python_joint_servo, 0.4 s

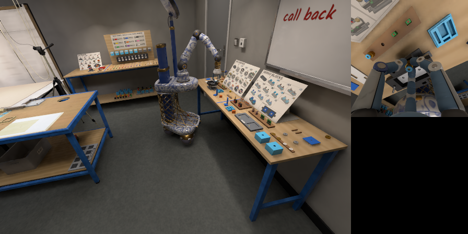R joints -38 28 -43 122 31 41 107, 442 16 800, 0 2 -100, -68 -73 -1, 12, tips 0 -15 146, 12 3 146, -8 11 145. Torso joints 430. Base. Camera 429 -1674 1392, -25 81 -53, 97 24 -9
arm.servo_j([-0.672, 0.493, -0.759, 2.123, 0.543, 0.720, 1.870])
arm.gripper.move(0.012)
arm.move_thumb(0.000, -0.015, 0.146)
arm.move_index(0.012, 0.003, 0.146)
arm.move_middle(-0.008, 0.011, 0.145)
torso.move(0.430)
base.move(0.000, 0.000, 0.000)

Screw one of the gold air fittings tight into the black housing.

arm.servo_j([-0.821, 0.573, -0.951, 2.129, 0.707, 0.779, 2.473])
arm.gripper.move(0.000)
arm.move_thumb(0.000, -0.003, 0.140)
arm.move_index(-0.005, 0.004, 0.138)
arm.move_middle(-0.001, -0.007, 0.137)
